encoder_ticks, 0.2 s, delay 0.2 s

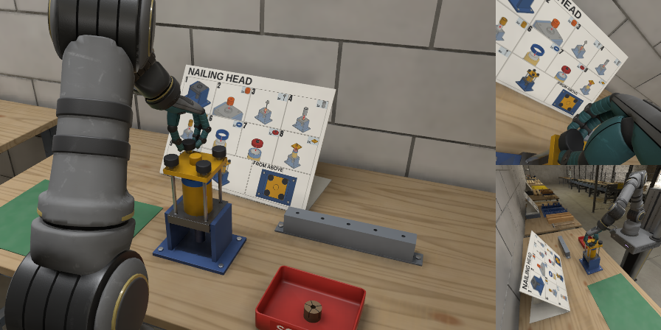R joints -7 22 25 97 -51 53 87, 523 148 222, -1 1 -100, 86 -50 -1, 20, tips 13 23 104, 20 56 105, 5 56 105. Torso joints 570. Base. Camera -177 -264 605, 82 33 -47, 38 -92 0
1974,2296,2328,3156,1464,2655,3037,20,13,23,104,20,56,105,5,56,105,570,0,0,2048

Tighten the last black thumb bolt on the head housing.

1811,2564,2223,2726,1576,3159,3468,6,16,39,99,19,47,102,5,49,102,570,0,0,2048
